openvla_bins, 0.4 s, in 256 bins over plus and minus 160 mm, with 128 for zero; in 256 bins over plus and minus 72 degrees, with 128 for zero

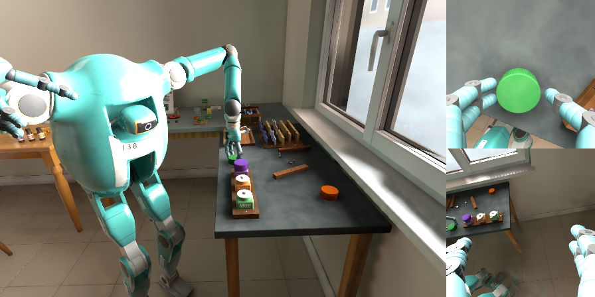R -328 -76 439, 80 53 28, -6 53 -85, 126, tips 0 -75 146, 12 74 147, -12 74 147. L 52 41 1100, 6 91 41, 43 35 -83, 63, tips 0 41 145, 12 -39 146, -12 -39 147. Base. Camera 523, -5 -91 -41

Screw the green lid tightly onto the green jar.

128 128 128 128 128 128 255 128 128 128 128 128 128 128 128 128 128 131 130 128 128 128 123 128 126 128 128 130 128 128 129 128 128 128 128
